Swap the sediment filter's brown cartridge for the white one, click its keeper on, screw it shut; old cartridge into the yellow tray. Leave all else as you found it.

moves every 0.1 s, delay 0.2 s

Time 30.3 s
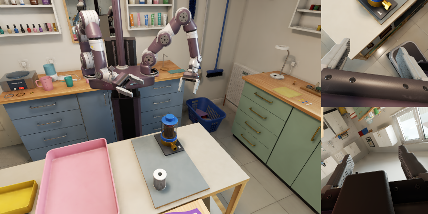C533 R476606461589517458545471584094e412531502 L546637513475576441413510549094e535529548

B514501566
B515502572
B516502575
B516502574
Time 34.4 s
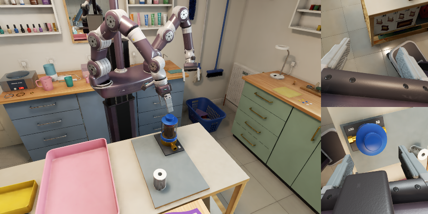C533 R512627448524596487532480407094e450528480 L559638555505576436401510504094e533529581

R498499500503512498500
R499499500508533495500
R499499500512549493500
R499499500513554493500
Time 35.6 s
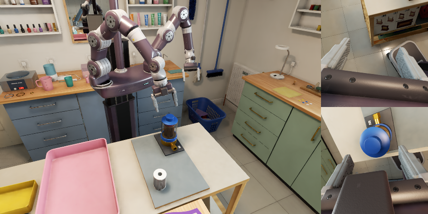C533 R512627448524596487403523495094e450528480 L559638555505576436401510504094e533529581

R498499500514555492500
R499499500514555493500
R499500500508543497500
R499500499499522505500
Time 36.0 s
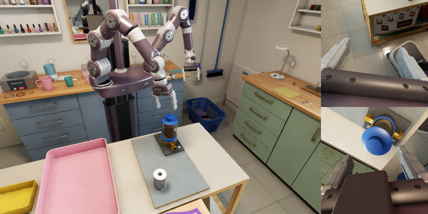C533 R512627448524596487433526570094e450528480 L559638555505576436401510504094e533529581

R499500499494507512500
R499499498492502515500
R499499498491501515500
R499498497491501515500
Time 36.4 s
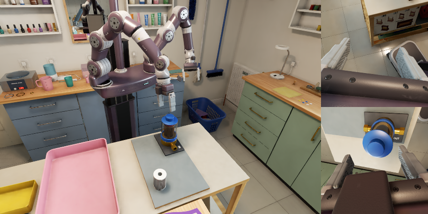C533 R512627448511597480446522581094e454529481 L559638555505576436401510504094e533529581

R499498497491501515500
R499498498492501513500e521508503 Le500500500
R499499499495500508500
hold
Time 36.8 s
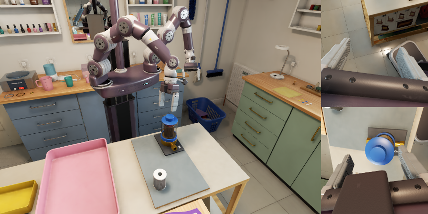C533 R512627447487593467443520579094e464535483 L559638555505576436401510504094e533529581

hold
hold
hold
R498499501
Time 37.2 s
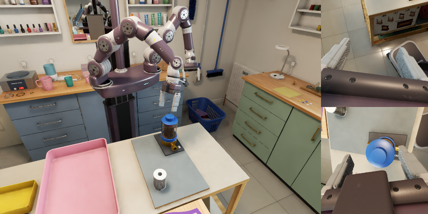C533 R512627446485593465442520579094e466535483 L559638555505576436401510504094e533529581

R497499501
hold
hold
hold
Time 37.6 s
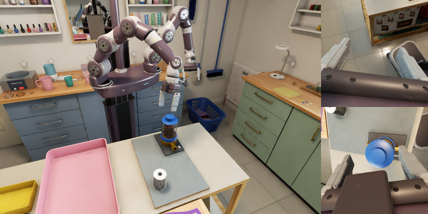C533 R512627447485593465442520579094e465535483 L559638555505576436401510504094e533529581

R501502500503500498472
R504505501507500497500
R507509502511500495500
R509513502513499493500
R508516501515499492500
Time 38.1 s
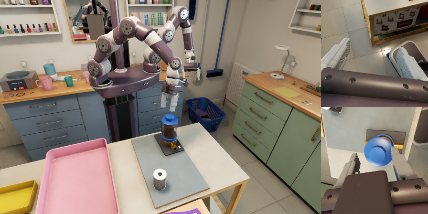C533 R514629447489596474442515580066e466536481 L559638555505576436401510504094e533529581

R505517501516500492500
R502518501515501492500
R500518501513501493500
R499518501508500496500
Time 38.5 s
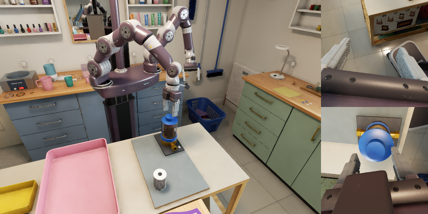C533 R517636448499600495443504582066e466539474 L559638555505576436401510504094e533529581

R499518501503500498500
R499511501
hold
R498500500
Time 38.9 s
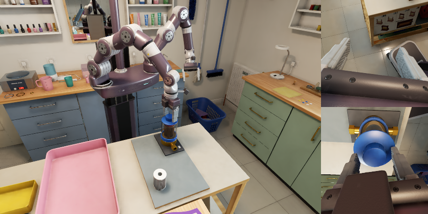C533 R517643448503600502443500582066e467542471 L559638555505576436401510504094e533529581

hold
R498499500500500500460
R499499500500500500460
R499499500500500500460
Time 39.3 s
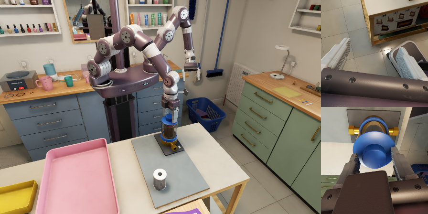C533 R517644448503600502443500582060e467542471 L559638555505576436401510504094e533529581

R499499500500500500490
R499499500499496500490
R499499500499477499490
R499499500499456499500
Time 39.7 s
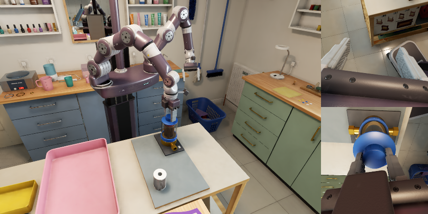C533 R517644448503600502443500582044e467543471 L559638555505576436401510504094e533529581

R499499500498445498500
R499499500498442497500e501496500 Le500500501
R500499500498442497500
R500499499498443496500
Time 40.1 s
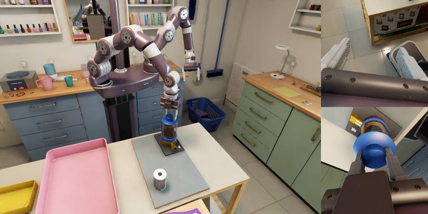C533 R517644448501600503403500523044e468543471 L559638555505576436401510504094e533529581

R501499499498444495500
R501499499499444495500
R502499500500443496500
R502499500500443496500
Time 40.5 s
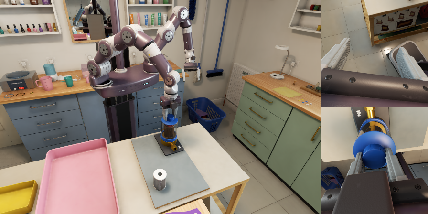C533 R516643448500600501417501444044e468542471 L559638555505576436401510504094e533529581

R502499500500443496500
R503499501500443496500
R503499501500443497500
R503499501500444497500
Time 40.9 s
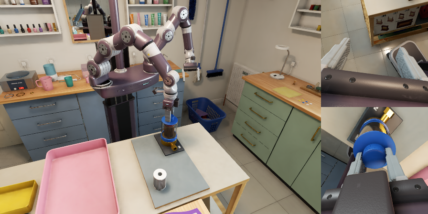C533 R516643447501600501476501403044e468542471 L559638555505576436401510504094e533529581

R502499502500444497500
R502499502499443497500
R502499503499443497500
R502499503498444497500
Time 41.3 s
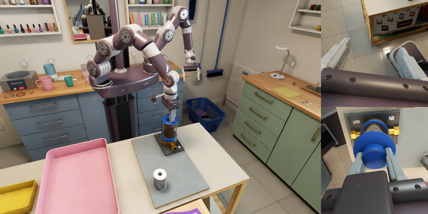C533 R516643447502600502563501423044e468542471 L559638554505577436401510504094e533529581

R501499504498444497500
R501499504498443496500
R501499504499443496500
R500499504500443496500
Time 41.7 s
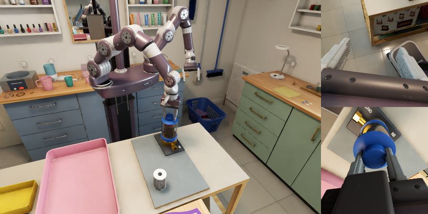C533 R517643447500600501600500494044e468542471 L559638554505577436401510504094e533529581

R500499504501443496500
R499499504501447496500
R499499504501466496500
R498499504502487497500
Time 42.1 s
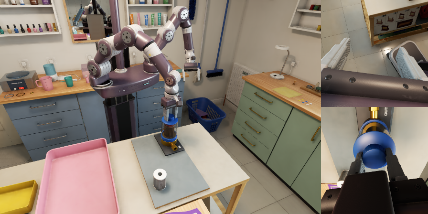C533 R517643447501600500573499569044e468542472 L559638555505576436401510504094e533529581

hold
hold
R498499501500500500500
hold
hold
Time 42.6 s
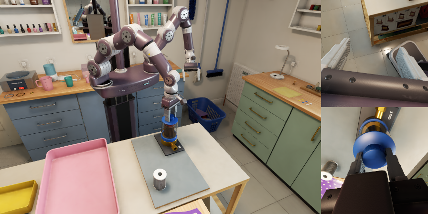C533 R517643447502600499564499577044e467542472 L559638555505576436401510504094e533529581

hold
R498499500500500500500
hold
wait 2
R498499500500500500515
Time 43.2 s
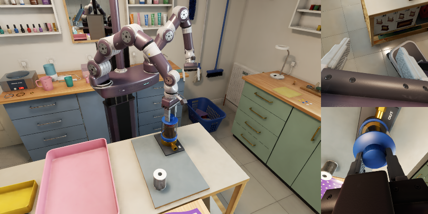C533 R517643447502600499563499577044e468542472 L559638555505576436401510504094e533529581

hold
hold
R499499502503516499500
R499499503504538499500
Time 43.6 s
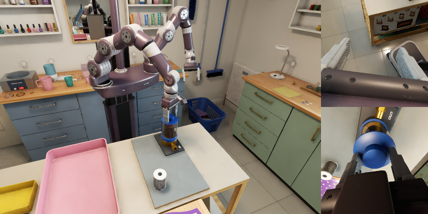C533 R517643447502600499563499577059e468542472 L559638555505576436401510504094e533529581

R498499502503553500500
R498499501501557501500
R498500501501557501500
R498500501501556501500
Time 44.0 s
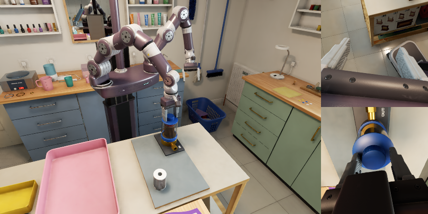C533 R517643448503600502595496531059e467542471 L559638555505576436401510504094e533529581

R498499500502557501500
R499499500502557501500
R499499500502557501500
R498499500501557501500
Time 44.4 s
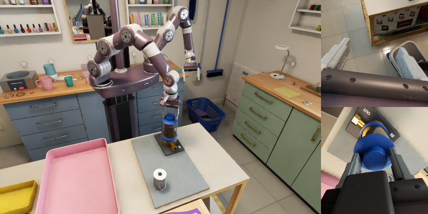C533 R517643448503600502587498451059e467542471 L559638555505576436401510504094e533529581

R498499500501557501500
R498499501501556501500
R499499500502556501500
R499500500502557501500
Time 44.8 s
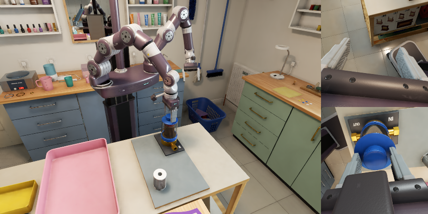C533 R517643448503600502523501403059e467542471 L559638555505576436401510504094e533529581

R498500500502557501500
R498499500501557501500
R498499500501557500500
R499499501501557500500
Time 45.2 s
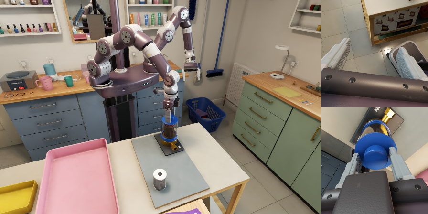C533 R517643448503600502444503417059e467542471 L559638555505576436401510504094e533529581

R499499501502557501500
R499499500502556501500
R498499500501542500500
R498499500500520500500
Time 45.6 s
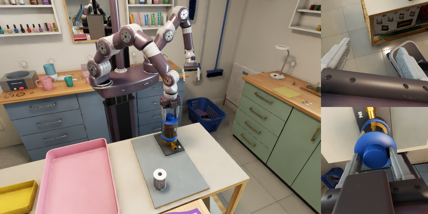C533 R517643448503600502401503486059e467542471 L559638555505576436401510504094e533529581

R498499500500505500500
R499499500
R499499500500500500460
R499499500500500500460
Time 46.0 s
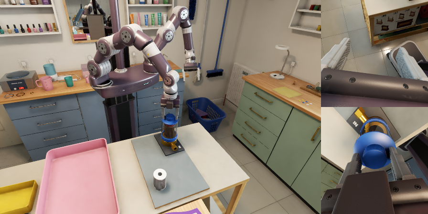C533 R517643448503600502401503514059e467542471 L559638555505576436401510504094e533529581

R498499500500500500460
R499499500500500499490
R499499500500499499490
R499499500500485499490
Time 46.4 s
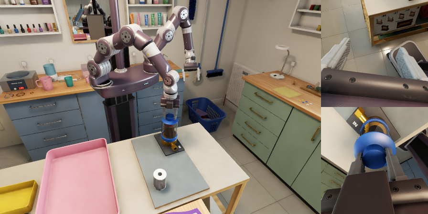C533 R517643448503600502401503514044e467542471 L559638555505576436401510504094e533529581

R499499500499463499500
R499499500499449498500
R500499500498444498500
R500499500498443497500
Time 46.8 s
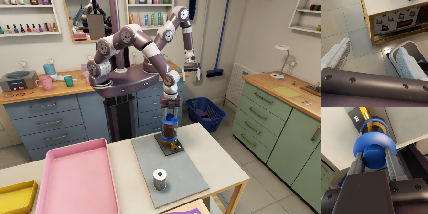C533 R517643448502600503405503470044e467542471 L559638555505576436401510504094e533529581

R500499500498443497500
R501499501499444497500
R501499501499444497500
R501499501499443497500
